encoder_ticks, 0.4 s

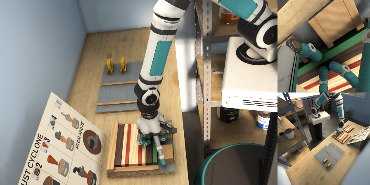R joints -37 37 122 -2 20 24, 409 256 45, 3 0 -100, 97 25 3, 22, tips 0 -19 133, 110 -36 131, 11 16 132, -12 15 133, -113 -36 130. Torso joints 715. Base. Camera 116 982 985, 30 -69 -66, -95 -28 -14
1632,2469,3435,2026,2272,2320,22,0,-19,133,110,-36,131,11,16,132,-12,15,133,-113,-36,130,715,0,0,2048

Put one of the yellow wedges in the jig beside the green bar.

1633,2454,3441,2027,2280,2318,22,0,-18,133,113,-37,128,11,16,132,-12,15,133,-112,-36,130,716,0,0,2048
